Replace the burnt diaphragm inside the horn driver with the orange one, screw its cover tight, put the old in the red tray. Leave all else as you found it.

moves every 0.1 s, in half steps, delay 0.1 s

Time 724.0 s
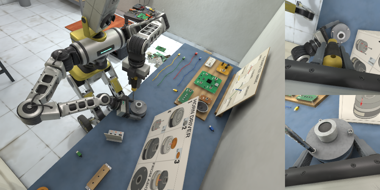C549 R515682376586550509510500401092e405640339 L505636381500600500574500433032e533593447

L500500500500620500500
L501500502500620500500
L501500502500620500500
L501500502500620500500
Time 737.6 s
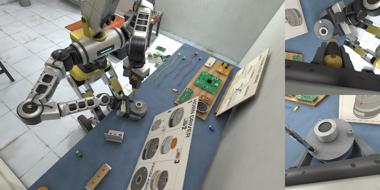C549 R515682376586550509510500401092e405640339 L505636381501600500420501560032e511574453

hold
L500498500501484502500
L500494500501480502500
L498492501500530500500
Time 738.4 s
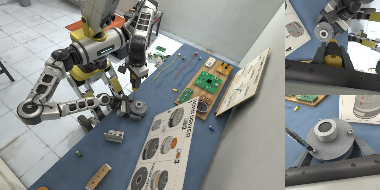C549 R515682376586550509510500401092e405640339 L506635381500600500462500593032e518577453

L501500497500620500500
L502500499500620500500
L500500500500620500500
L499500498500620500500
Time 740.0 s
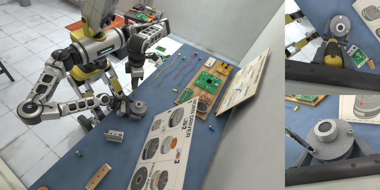C549 R515682376586550509510500401092e405640339 L505635381500600500506500400032e534596446

L502502499500614500500
L503506501500586500500
L500508500500546500500
L500508500500476500500
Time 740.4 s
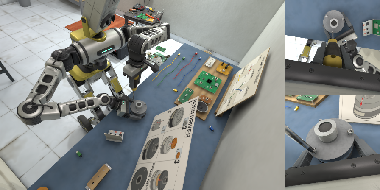C549 R515682376586550509510500401092e405640339 L505636381500600500430500428032e536601444

L500508500502414499500e494482507
L499508498502384499500e492476511
L499508498502378499500e491480509
L499508498501376502500e493482508
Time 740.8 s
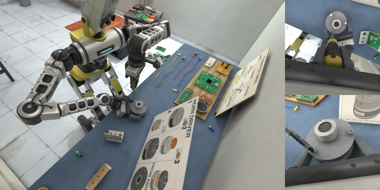C549 R515682376586550509510500401092e405640339 L505636381500600499472500404032e535597445

L500508500501376502500e491480509
L499508498501376502500
L499508498501378502500
L499508498501378502500
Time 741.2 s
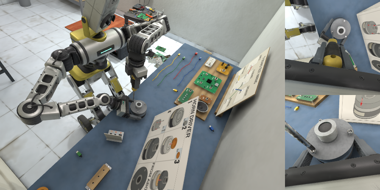C549 R515682376586550509510500401092e405640339 L505636381501600499567499426032e532592447

L499508498501376502500
L499508498501376502500e485476509
L499508498501378502500e483474510
L497508499499378503500e481476511
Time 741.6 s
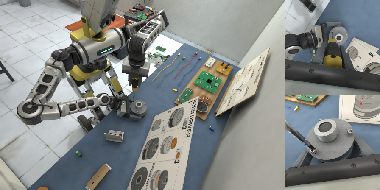C549 R515682376586550509510500401092e405640339 L506636381501600500600499506032e528587449

L497508499499376503500e480478509
L502506499500376500500e478476510
L500502500500378500500
L500502500500380500500
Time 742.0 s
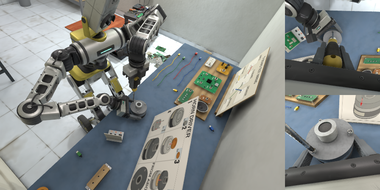C549 R515682376586550509510500401092e405640339 L505636381500600500557500582032e524582451

L500502500500380500500
L500502500501380502500
L500502500501380502500e462476509
L498502501500380500500
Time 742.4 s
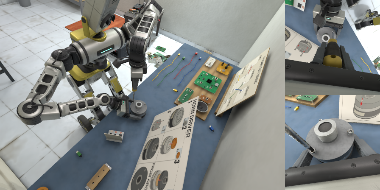C549 R515682376586550509510500401092e405640339 L506636381500600500471500596032e517577452

L498502501500388500500
L500502500501428502500
hold
hold
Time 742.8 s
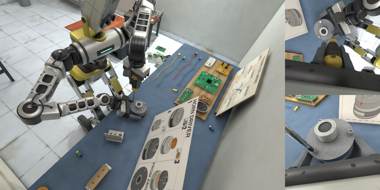C549 R515682376586550509510500401092e405640339 L506636381501600500419500558032e512574453

hold
L498496501498486501500
L498492501498480501500
L500492500501526502500
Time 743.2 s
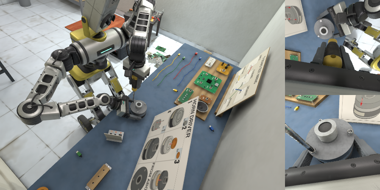C549 R515682376586550509510500401092e405640339 L505636382501600500415501553032e511574453

L501496497501584502500
L504500498500610500500
L502500499499614498500
L499500498500616500500
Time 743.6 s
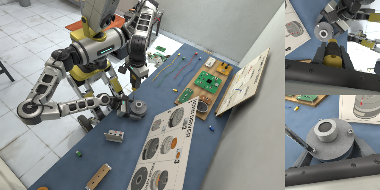C549 R515682376586550509510500401092e405640339 L505635381500600500459500591032e518577452

L501500497500616500500e528520493
L501500497500616500500
L500500500500616500500
L500500500498616501500
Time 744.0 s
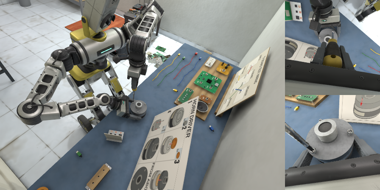C549 R515682376586550509510500401092e405640339 L505635381501600500534500594032e522581451

L500500500500616500500
L499500498500614500500e516520492
L499500498500614500500
L498500501500616500500
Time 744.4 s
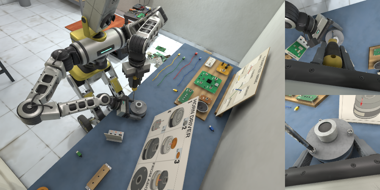C549 R515682376586550509510500401092e405640339 L505635381500600500597500526032e528587449

L498500501500616500500
L498500501500616500500
L500500500500608500500
L500506500500568500500
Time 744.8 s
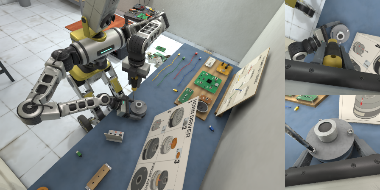C549 R515682376586550509510500401092e405640339 L505635381500600500583500444032e532592447

L500510500500532500500e504504500
L500506500500550500500e504506500
L500504500500588500500
L500504500498608501500
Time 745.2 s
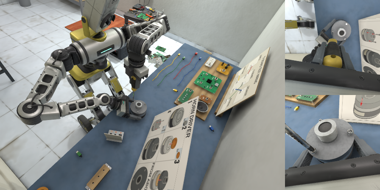C549 R515682376586550509510500401092e405640339 L505636381501600500559500419032e533593447

L500504500499612503500
L500504500501612502500
L499504498500612500500e506516495
L499504498498614501500
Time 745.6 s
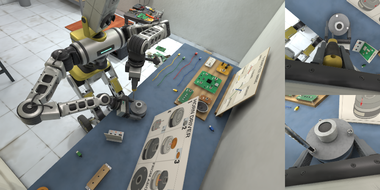C549 R515682376586550509510500401092e405640339 L505636382501600500471500404032e535599445

L500504500499614503500e506508499
L500504500501612502500e503502501
L500502500500596500500
L499502498500520500500
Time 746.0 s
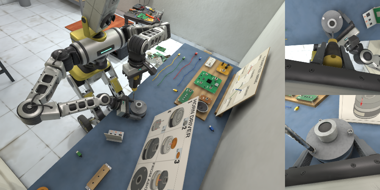C549 R515682376586550509510500401092e405640339 L505636382501600500410501456032e536600444

L499502498499438503500
L499502498499396503500e494480510
L497502499499388503500
L499502498500388500500
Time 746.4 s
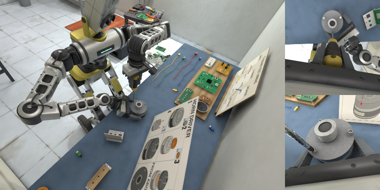C549 R515682376586550509510500401092e405640339 L505636382501600500437500422032e534597446

L499502498500388500500
L499502498498388501500
L499502498498388501500
L499502498499388503500e489476510
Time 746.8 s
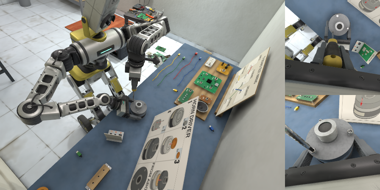C549 R515682376586550509510500401092e405640339 L505636382501600500515500401032e533593447

L500502496501388502500
L500502496500390500500
L499502498498390501500
L502502499498388501500
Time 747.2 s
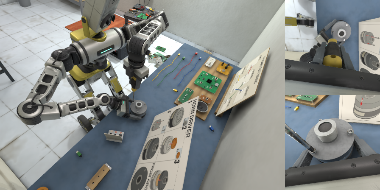C549 R515682376586550509510500401092e405640339 L505636381501600501577500436032e530589448

L501502497498388501500
L501502497500388500500
L499502498500388500500
L502502499500388500500
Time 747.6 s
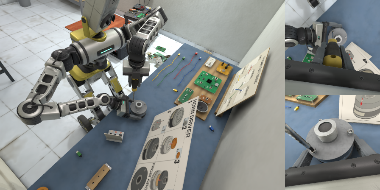C549 R515682376586550509510500401092e405640339 L505636381500600500599500514032e527585450

L502502499498390501500
L502502499500390500500e474476510
L500502500500388500500
L500502500500388500500
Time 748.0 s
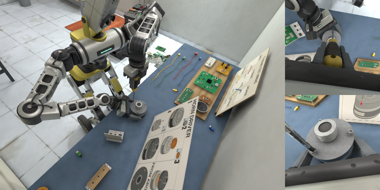C549 R515682376586550509510500401092e405640339 L505636381500600500547500588032e521579452

L500502500500388500500
L500502500500388500500
L498502501500390500500
L498502501501390502500e486492504
